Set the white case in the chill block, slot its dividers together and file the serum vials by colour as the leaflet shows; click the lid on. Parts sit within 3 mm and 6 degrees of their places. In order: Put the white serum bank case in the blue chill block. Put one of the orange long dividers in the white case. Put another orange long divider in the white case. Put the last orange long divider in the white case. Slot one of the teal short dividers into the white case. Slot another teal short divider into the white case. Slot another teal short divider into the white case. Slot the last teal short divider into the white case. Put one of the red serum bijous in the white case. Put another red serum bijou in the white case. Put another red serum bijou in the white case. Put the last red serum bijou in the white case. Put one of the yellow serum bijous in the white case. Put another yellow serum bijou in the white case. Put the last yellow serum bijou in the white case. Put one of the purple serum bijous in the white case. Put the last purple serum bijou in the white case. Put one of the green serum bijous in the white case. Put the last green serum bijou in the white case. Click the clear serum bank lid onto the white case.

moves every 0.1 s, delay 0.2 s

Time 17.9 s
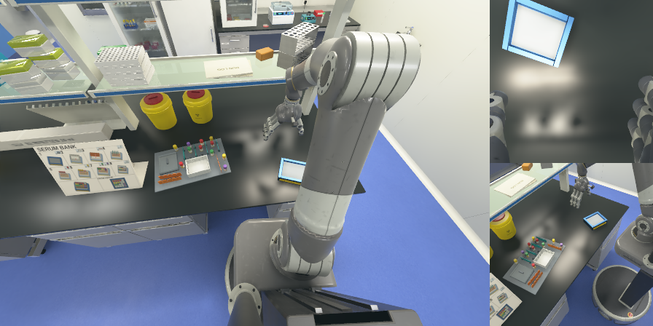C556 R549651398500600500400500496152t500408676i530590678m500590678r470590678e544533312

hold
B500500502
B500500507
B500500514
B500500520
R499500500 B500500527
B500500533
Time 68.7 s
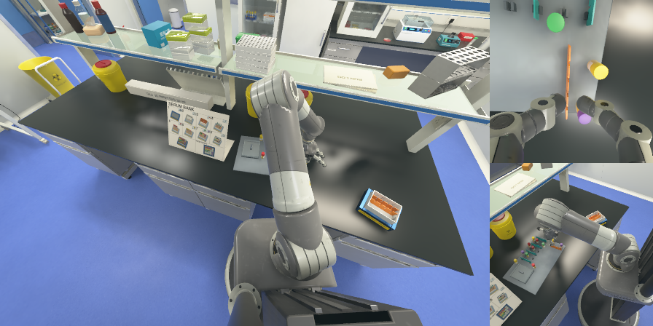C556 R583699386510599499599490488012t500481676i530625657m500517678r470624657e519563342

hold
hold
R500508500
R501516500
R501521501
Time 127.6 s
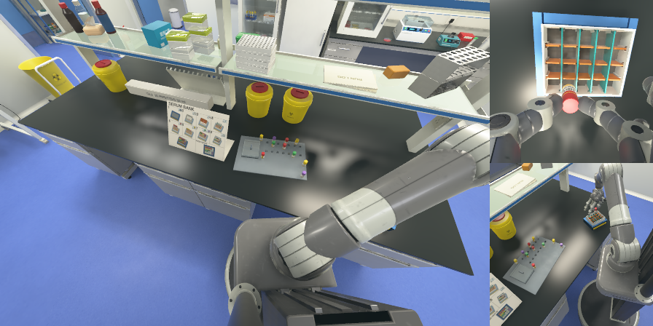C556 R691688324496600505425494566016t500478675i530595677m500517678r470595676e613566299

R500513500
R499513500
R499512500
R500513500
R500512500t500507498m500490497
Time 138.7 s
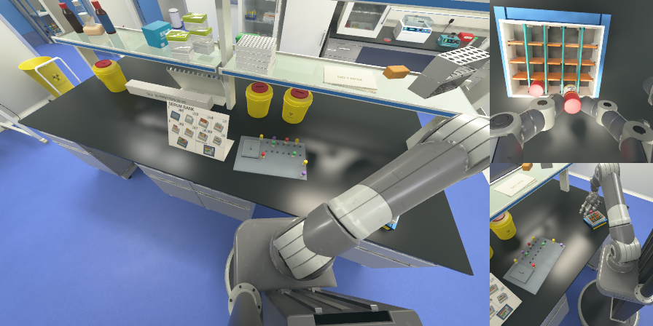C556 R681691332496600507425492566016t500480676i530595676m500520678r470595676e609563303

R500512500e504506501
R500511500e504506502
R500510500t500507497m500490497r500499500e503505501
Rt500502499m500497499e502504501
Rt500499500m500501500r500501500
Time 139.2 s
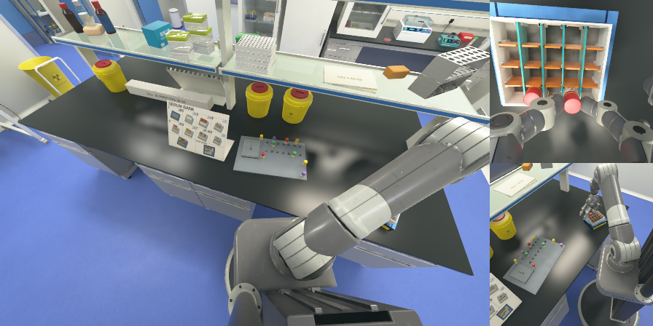C556 R682698332496600507425492566016t500480676i530595676m500520678r470595676e611567305

Rt500498500m500502500r500501500
R500500500t500497500m500503500
Rt500496500m500503500
hold
Rt500496500i500515492r500514492
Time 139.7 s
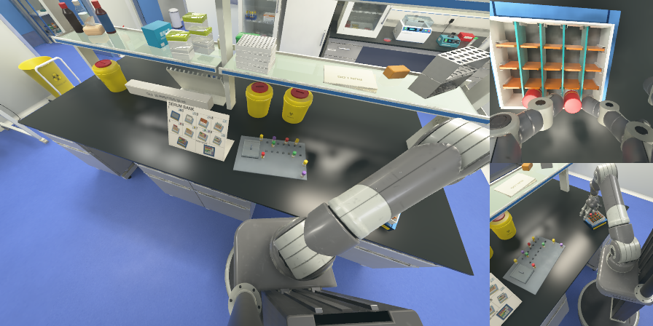C556 R682699332496600507425492566022t500478676i530595676m500523678r470596676e611568305

Rt500497500i500520489r500517490
Ri500523486r500517490
Ri500515489r500516489
Rt500499500
Ri500504496r500508494
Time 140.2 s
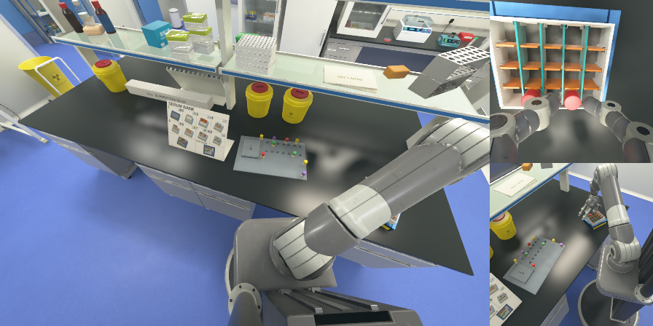C556 R682699332496600507425492566028t500474676i530619662m500525678r470615665e611568305

Ri500506495r500504496
Rr500503497
R499498500i500507494r500504496
R499490500
R497483502t500498500m500502500
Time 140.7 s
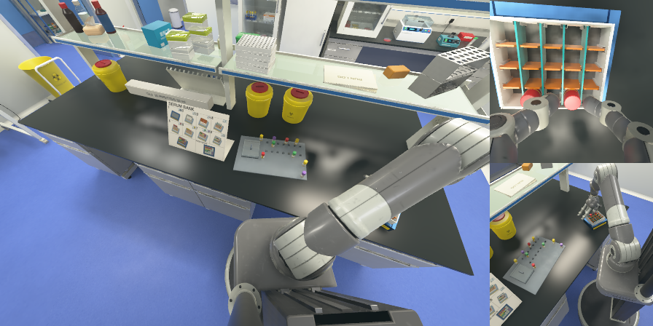C556 R682699332496600507425492566029t500473676i530622660m500525678r470620661e611568305

R486485514500501500500
R473491527500502501500
R465496534500502501500
R463498535499502500500
R463499536499502500500
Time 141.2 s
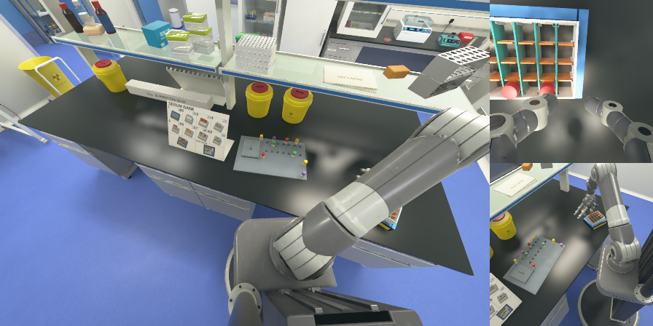C556 R671693342495600507427492567032t500471676i530625657m500527678r470621661e604561308

R462500537500502500500
R462500538500502500500
R462499538500502500500e476496521
R461500538500503501500
R461500538500503501500
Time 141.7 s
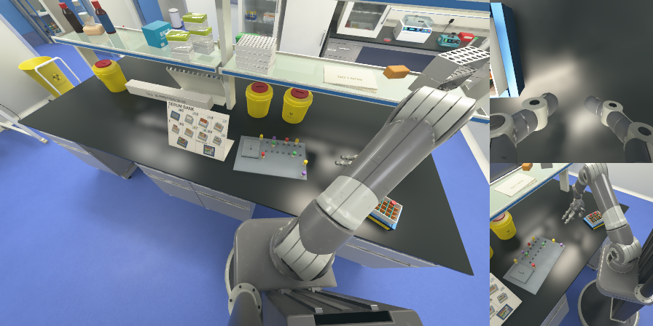C556 R652692361496600507429493570032t500471676i530625657m500527678r470621661e594558317

R462500537499502500500
R462500537499502500500
R461500538500502500500
R462500538500502500500
R462500537500502500500
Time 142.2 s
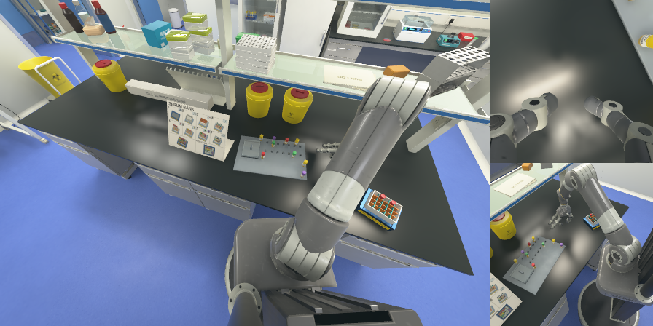C556 R629692384496600506433493574032t500471676i530625657m500527678r470621661e578558329

R461500537500502500500
R461499538500502500500
R462500538500503501500e475509517
R462500538
R461500538500502500500
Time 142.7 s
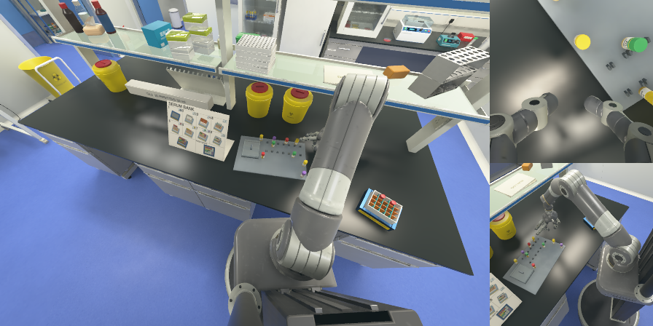C556 R607693405496600505437494577032t500471676i530625657m500527678r470621661e565562339

R462500536500503500500
R462500537
R463501536501502500500
R465501534500502500500
R467502532500502500500
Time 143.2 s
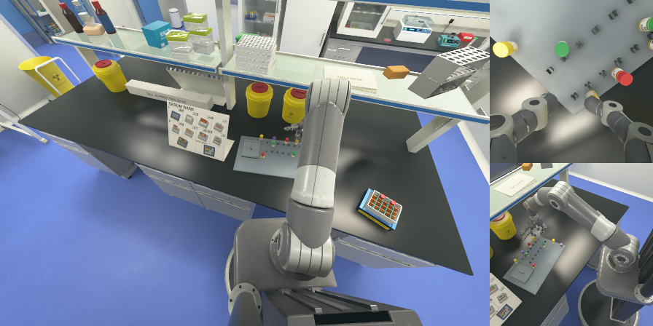C556 R588693424496600505440494580032t500471676i530625657m500527678r470621661e555568346

R471504529
R479508521501501500500
R488510512
R496507504
R499502501
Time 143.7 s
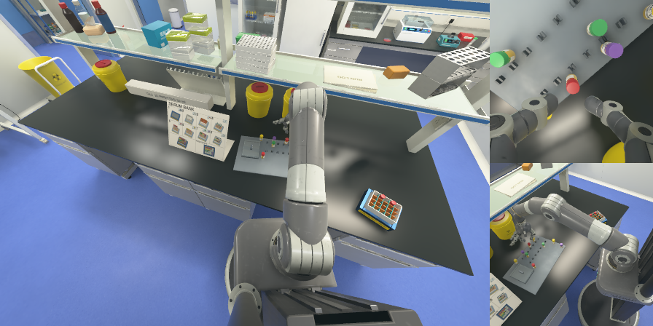C556 R573696439497600504443495582032t500471676i530625657m500527678r470621661e547579353

hold
hold
R500506500
R500513501
R500519501
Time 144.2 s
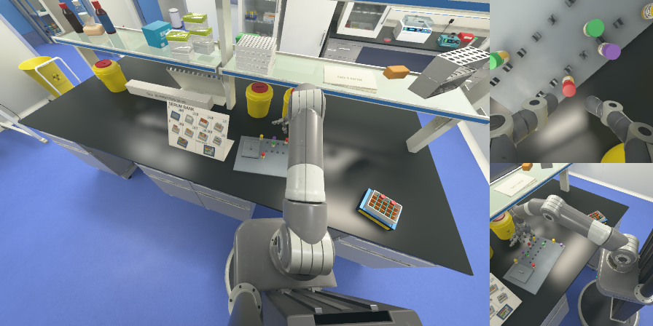C556 R572698439497600505443494582032t500471676i530625657m500527678r470621661e547581354

R500520500t500504500m500495500r500504496
R500518499t500510500
R500513500t500505500m500495500
R501507500t500505500m500494500
Rt500504500m500495500
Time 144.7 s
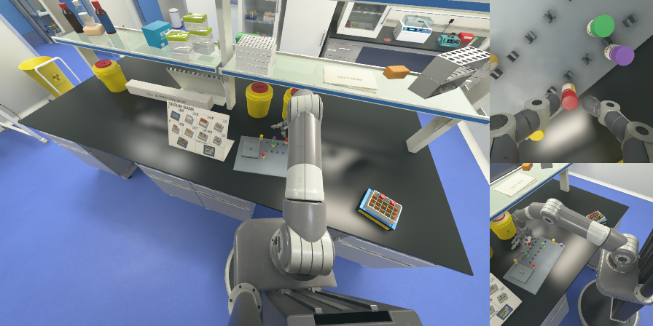C556 R572707440496600505443494582024t500476676i530625657m500523678r470620661e547586356

Rt500503499m500496498r500504496
Rt500506498i500497503m500492497r500502499
R500498500t500509496i500492506m500486494r500497502
R500490500i500491508r500494505
R500480500t500510497i500492506m500486495r500492506
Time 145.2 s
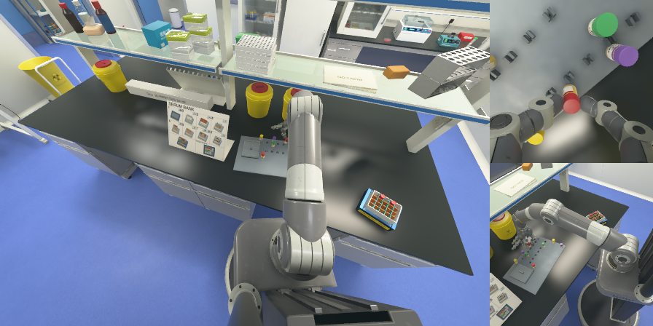C556 R572708440497600505443494582017t500479676i530623658m500519678r470620661e548587356

R500469500t500509497i500492506r500492506
R501462498500501500500i500492506r500493505e495479493
R507461492500503500500i500492505e496475490
R515465484499506501500i500492505
R525474476499509501500
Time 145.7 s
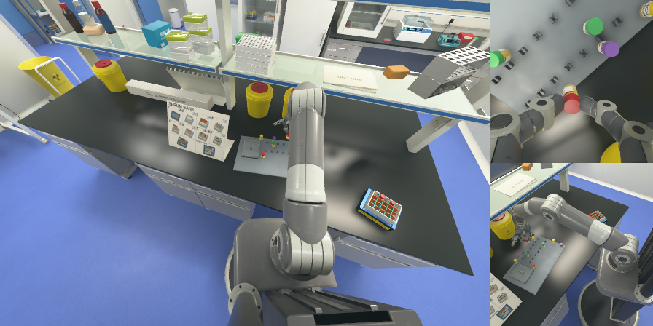C556 R573693439497600506444493582015t500480675i530611668m500519677r470607671e546579353

R532484469499512500500i500494503r500501499
R536492465499513500500
R537496464500513500500
R537498463500514500500i500496502
R538499463499514500500
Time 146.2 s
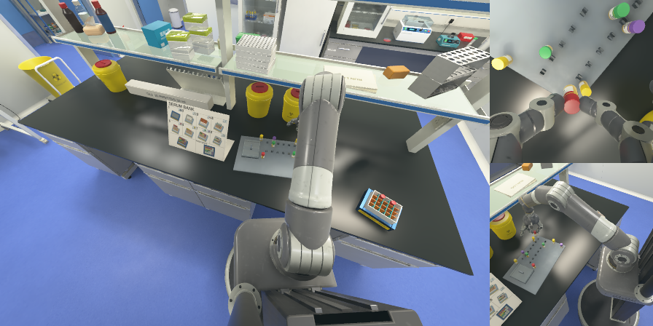C556 R591682421497600506464493593015t500480675i530600674m500518677r470603673e551562343

R538500463499514500500i500496502
R538500463499514500500
R538499463500514500500e511492491
R537500463500513500500
R537500463499513500500
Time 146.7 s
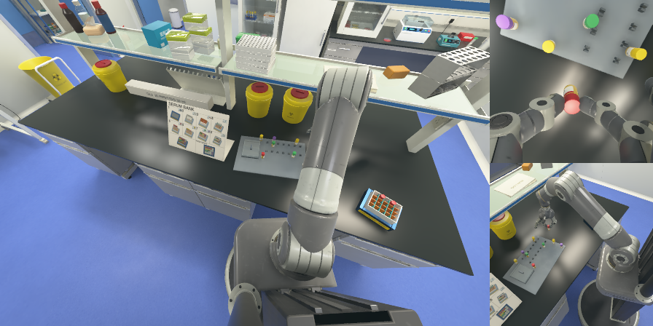C556 R610682403499600506488493599014t500480675i530597676m500518677r470603674e557557337

R538500462499514500500
R538500462500514500500
R538500463500514500500
R538500463500514500500
R537500463500513500500
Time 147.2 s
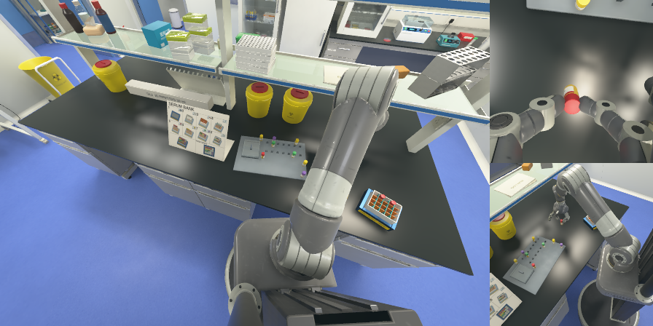C556 R631682382500600507515493599014t500480675i530596676m500518677r470603674e565554332

R537499463499513499500
R538499463499514499500
R537500463500514500500
R537501463500514500500e519507495
R537501464500513500500e519509496
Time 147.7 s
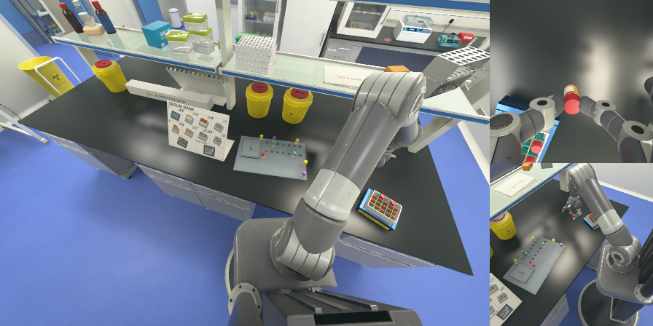C556 R652682361502600506540494591014t500481675i530596676m500517677r470603674e576554327

R535501467500512500500
R532503468500512500500
R529504471500511499500
R521507479500508499500
R513508488500504499500
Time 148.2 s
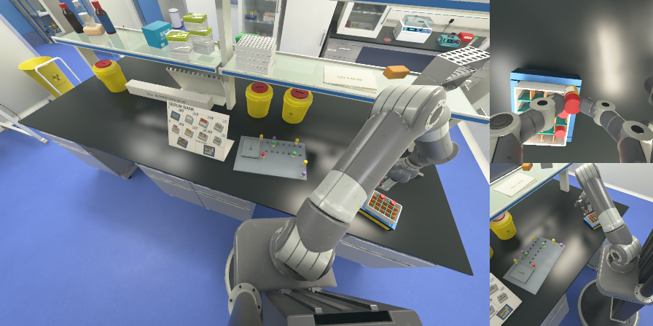C556 R672683342503600505561494579013t500481675i530596676m500517677r470603674e587559324

R505506495500502500500
hold
R500499500
hold
R500501500
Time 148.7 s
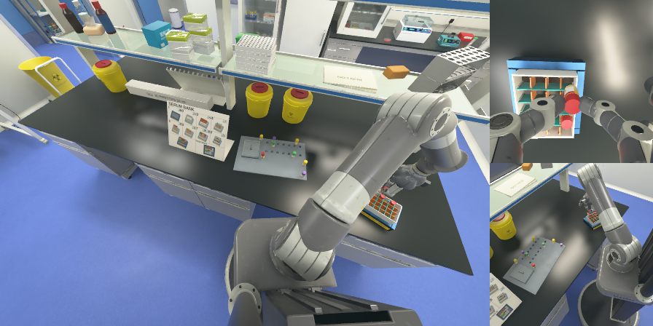C556 R677686337503600505566494575013t500481675i530596676m500517677r470602674e593562323

R498505499498500499500
R497510498497499498500
R497512499
R499512500
R500512500
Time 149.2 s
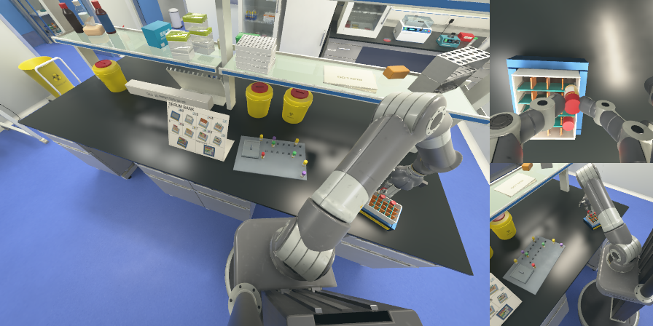C556 R676690337505600502565495576013t500481675i530596676m500517677r470602674e592564324

R500512500
R499512500
R500512499
R500512499
R500511500t500506498i500499500m500491497r500504497
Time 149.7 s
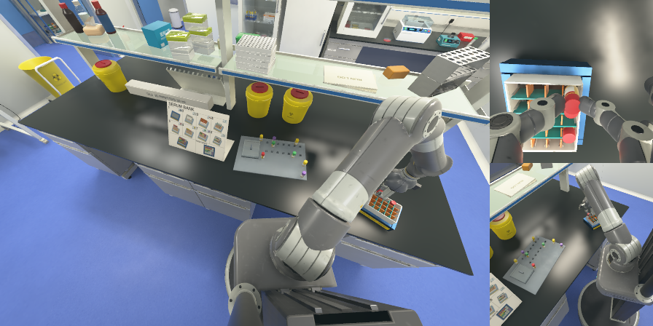C556 R676697337505600502565495576013t500481675i530596676m500517677r470602674e594567325

R500506501t500502499m500497499r500502499
Rt500499500i500501500m500501500r500501500
Rt500498500i500501500m500502500
Rt500497500m500504500
Rt500496500m500505500r500499500
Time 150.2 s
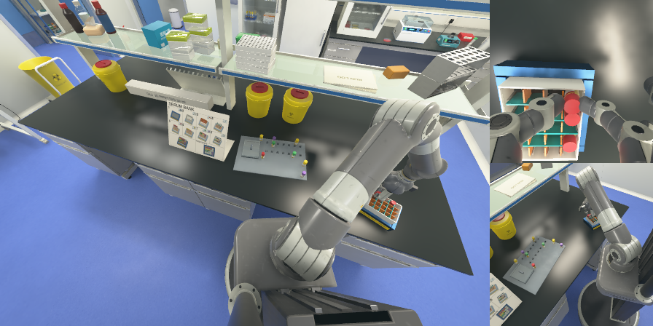C556 R676699337505600502565495575015t500480675i530596676m500518677r470602674e595569326

Rt500495500i500514492m500507501r500511493
Ri500517490m500508501r500514491
Ri500516490m500504501r500514491
Ri500515489r500508494
Ri500512490m500499500r500506495
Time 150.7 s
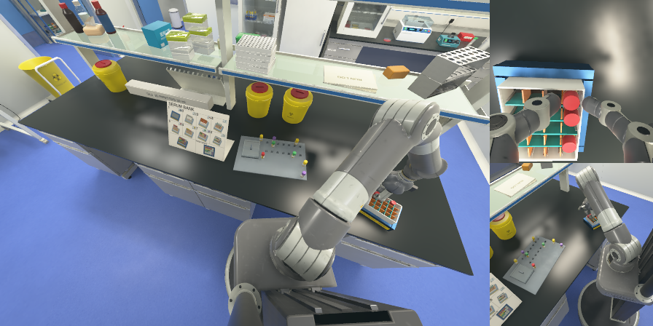C556 R676699337505600502565495575028t500474675i530609669m500525678r470613667e595569326

Ri500510492m500499500r500508493
Rr500505495
hold
Rr500505496
R499498500
R499490500r500505496
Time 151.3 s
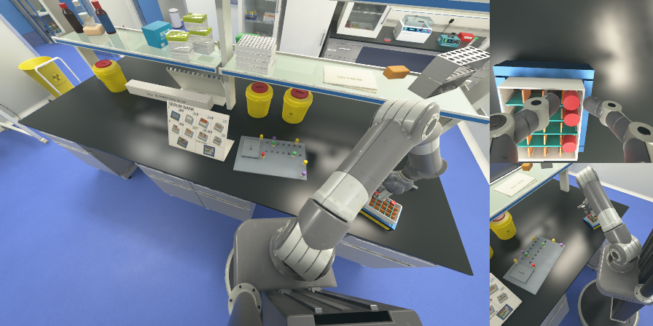C556 R676699337505600502565495575028t500473675i530625657m500525678r470619662e595569326

R497483501t500497500m500502500r500505496
R483484508r500503497
R467491516
R458495522e469485511
R455498523r500503497e468487511
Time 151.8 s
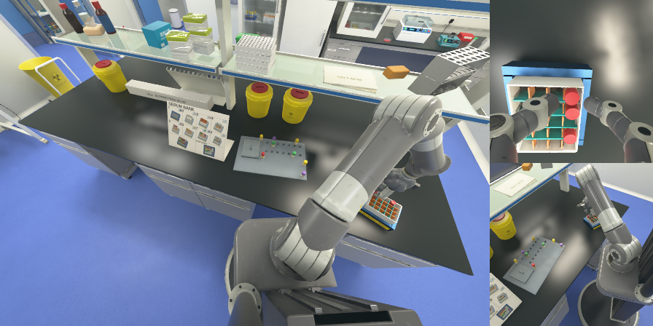C556 R672694338505600503565494575031t500472675i530625657m500526678r470624658e591564326

R454499522e468488509
R453499522500500501500e469488508
R453500523e469490507
R452501524e468491507
R452500524e468492506
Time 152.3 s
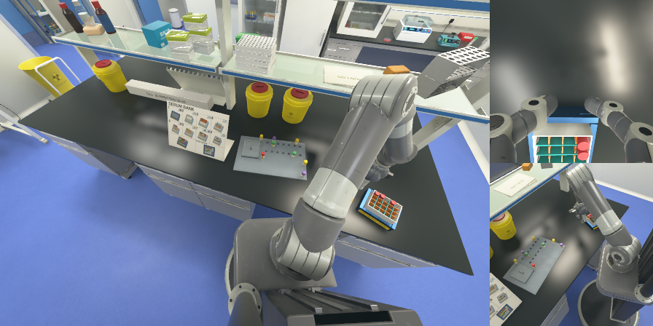C556 R645692352506600503565494575033t500471675i530625657m500527678r470622659e570555331

R452499524e468493505
R452500524e468494504
R453500524501499501500e469495503
R453500523e469497503
R453500523e468498502
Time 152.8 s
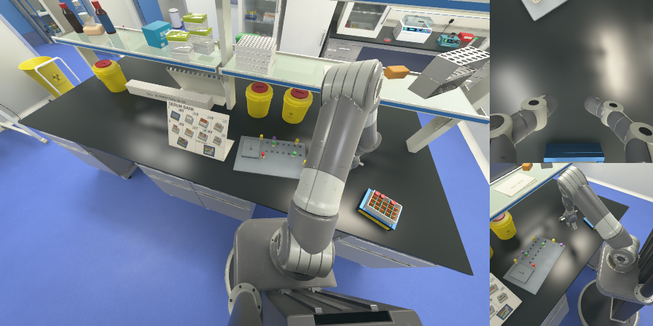C556 R618693365505600503565494576033t500471675i530625657m500527678r470622659e552551334

R452500524e469499501
R452500524
R453500523
R453500523
R452500524
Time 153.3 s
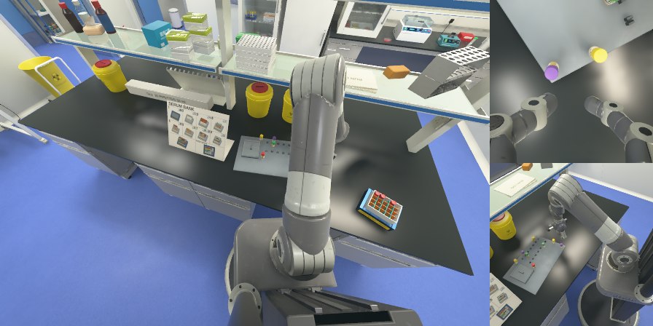C556 R592692378505600504565494576033t500471675i530625657m500527678r470622659e534551334

R452500524
R453501523
R453500523
R453500523e471508499
R453500523501499500500e471510499
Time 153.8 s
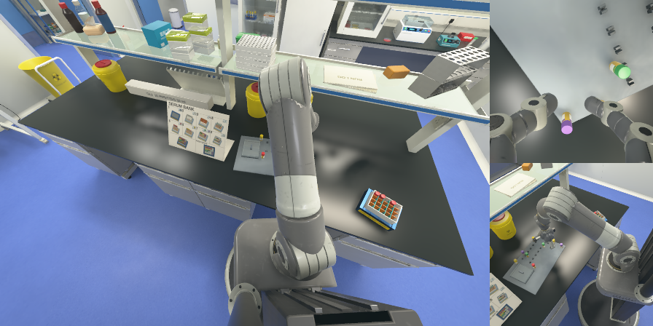C556 R568692390505600504565494576033t500471675i530625657m500527678r470622659e521553334

R455501522e474510499
R457501522e477511500
R459503520e480512501
R463505518e483513502
R474508513e488512503
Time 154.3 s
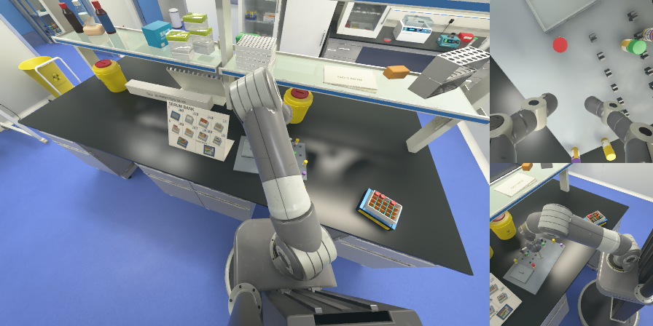C556 R540693404505600504564494576033t500471675i530625657m500527678r470622659e503560334

R486510507e493510504
R494506503e498504502
R499502501501500501500e501500501
Re501499500
hold
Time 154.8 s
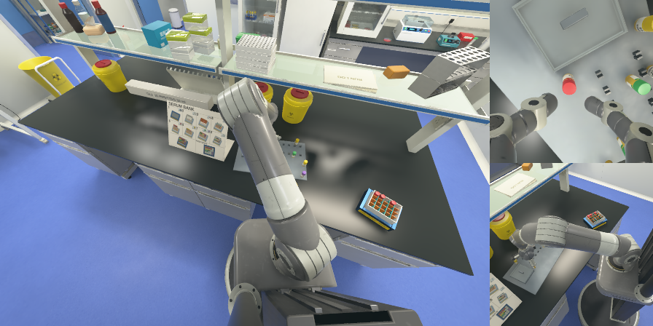C556 R530697409505600504564494576033t500471675i530625657m500527678r470622659e499564335

R500500500
R500506500
R500513500
R500518500
R500520500t500503500m500496500r500503497
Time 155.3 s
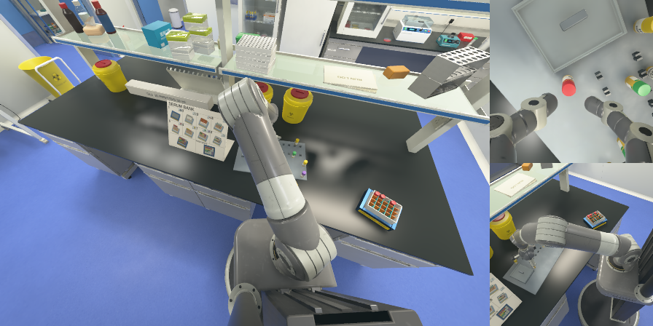C556 R530698409504600505564494576033t500471675i530625657m500527678r470622659e499565336

R500518500t500511500m500490500
R500513500t500502500i500499501m500496499r500502498
R501507499t500501500i500500499m500498500r500503497
R500502499t500504500m500496500
Rt500504500i500501499m500496500
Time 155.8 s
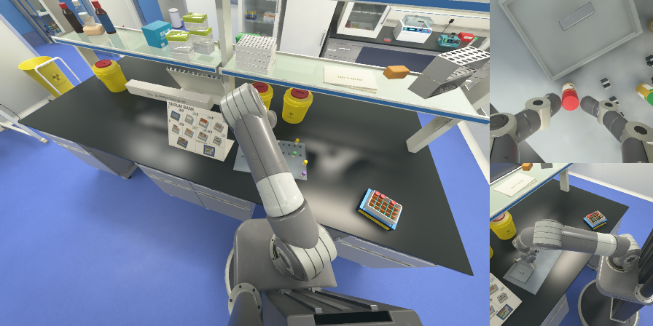C556 R530707409504600505564494576021t500476676i530624657m500521678r470621660e500570339

Rm500496500
R500498500t500501500
R500490500t500504498i500495504m500492497r500502499
R500480500t500508497i500493506m500486495r500497502
R501468500t500509497i500493506m500486494r500493505
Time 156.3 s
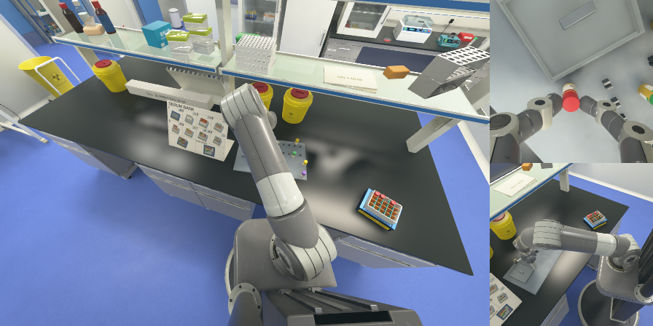C556 R530708409504600505564494576019t500477676i530625656m500519678r470621660e500570340

R505460498t500509497i500492506m500486495r500492506
R514461493i500492506r500492506
R525466487i500492506r500492505
R535475483t500509497i500492505r500492505e516480489
R542484479i500492505r500492505e519484493
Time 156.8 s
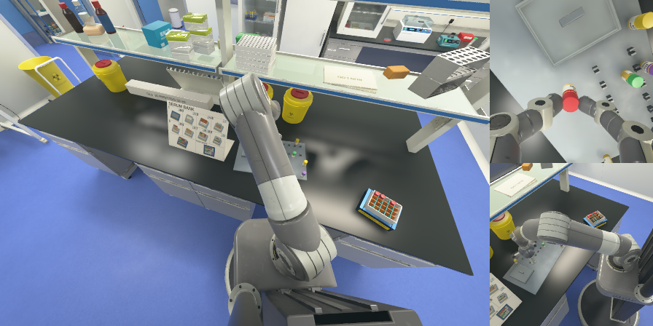C556 R533690407504600505564493576016t500478675i530615665m500518678r470613666e502559332

R545492477i500492505r500492505e522486496
R547496476i500492505r500492505e524488499
R548499475i500492504r500494503
R548500475
R548500475
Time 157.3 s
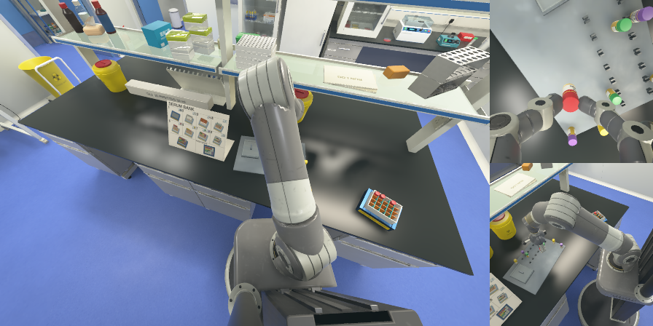C556 R556682396504600505564493576016t500478675i530603672m500518678r470601674e513549328

R549500475i500496501r500497501
R549500476
R548500475499501500500
R548500475
R548500475e526500501
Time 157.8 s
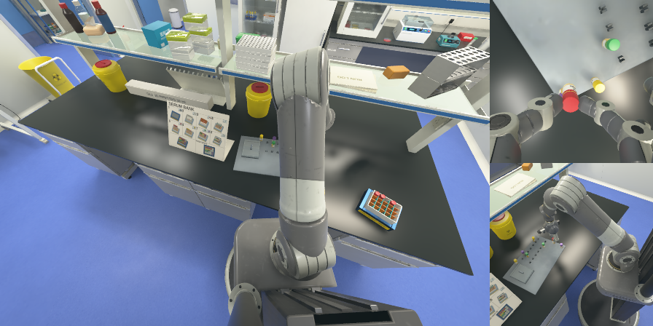C556 R583682382504600505564494576016t500478675i530595676m500518678r470596676e529545328

R548500475e526501500
R548500475e528502500
R548499475
R548499476
R548500476500501499500
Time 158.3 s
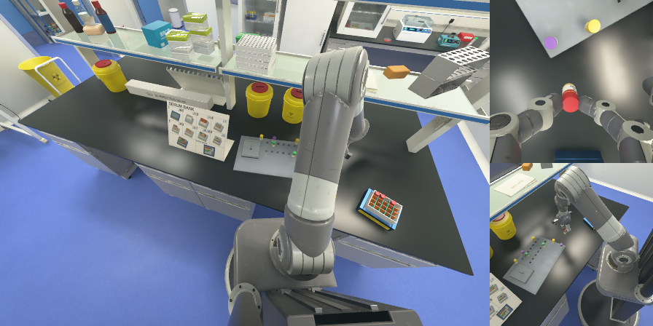C556 R610682368504600504565494576016t500478675i530594676m500518678r470595676e545545328

R548500475
R548500475
R548500475
R548500475
R548499475e531512497
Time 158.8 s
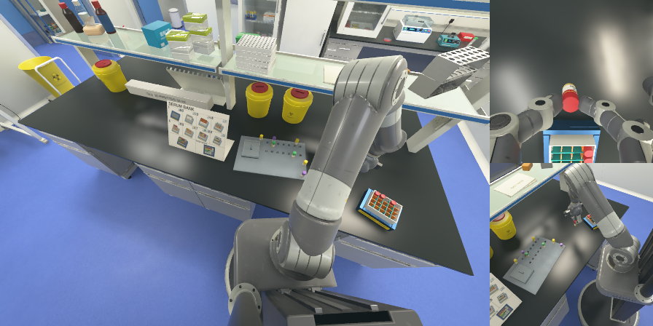C556 R639682353504600504565494575016t500478675i530594676m500518678r470595676e567549326

R547500475e531514497
R547500476e532514494
R546500476e532515492
R544501477e531516492
R542503479
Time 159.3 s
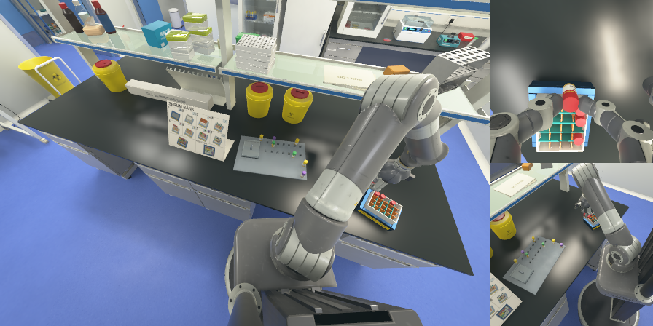C556 R663682340504600504565494575016t500478675i530594676m500518678r470595676e582555324

R538504481
R527507486
R516508491
R507506496
hold
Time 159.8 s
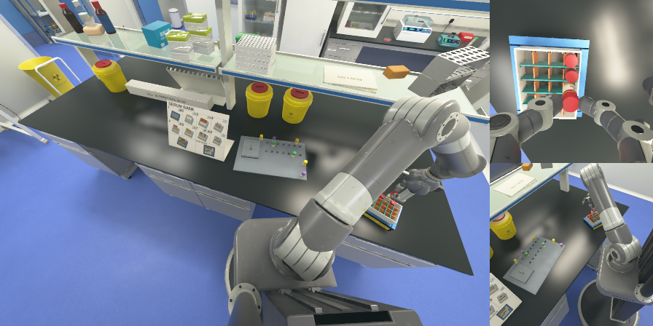C556 R684684329504600504566494575016t500478675i530594676m500518678r470595676e597564320

hold
hold
R500505500
R501511500
R501513499
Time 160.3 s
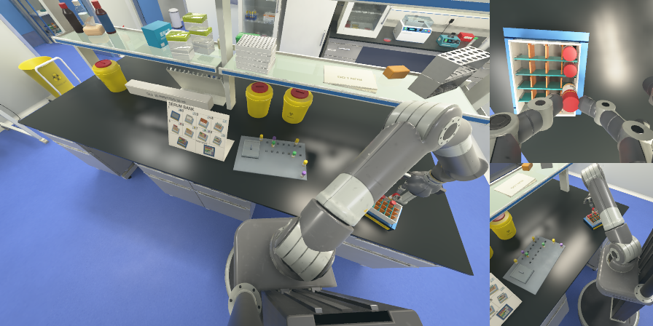C556 R686686328504600504566494575016t500478675i530594676m500518678r470595676e599566320

R500512500500501500500
R499511500
R499511500
R500511500
R500511500
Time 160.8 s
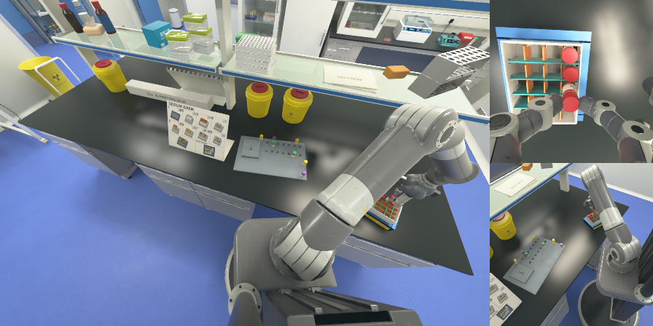C556 R686693328504600504566494575016t500478675i530594676m500518678r470595676e601570320

R500511500
R500510500t500507498m500490497
R500506500t500502499m500496499
Rt500499500m500501500
Rt500498500m500502500
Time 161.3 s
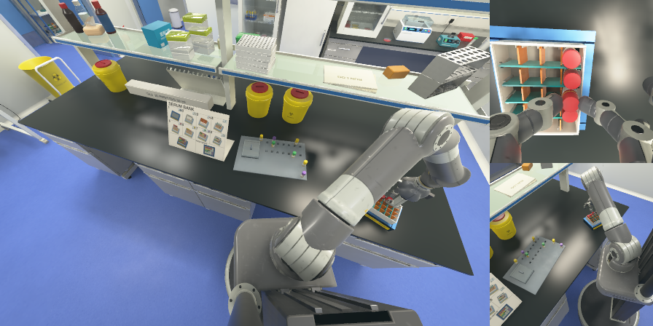C556 R686699328504600504566494575016t500478675i530594676m500518678r470595676e603573321

Rt500497500m500503500
Rt500496500m500503500
Ri500504498m500504500r500504498
Rt500498500i500514493r500515492
Ri500522488r500517491
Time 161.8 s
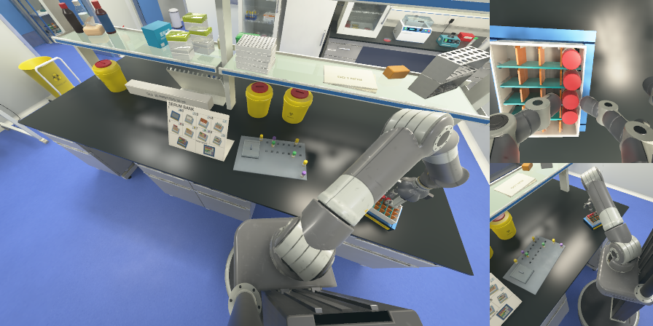C556 R686699328504600504566494575024t500474676i530594676m500522678r470595676e603573321

Ri500519489r500516490
Ri500514491m500501500r500515489
Ri500510492r500512490
Ri500507494r500509493
Ri500505496r500505496
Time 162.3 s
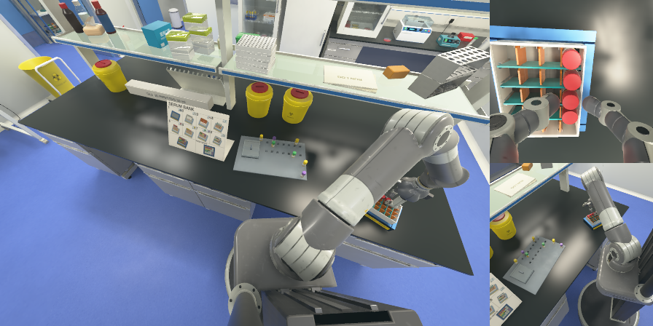C556 R686699328504600504566494575028t500473676i530620661m500525678r470619661e603573321

hold
R500499500
R500491500
R497483502t500497500m500502500
R484484511500498500500
R471491521500497500500t500498500e477486512
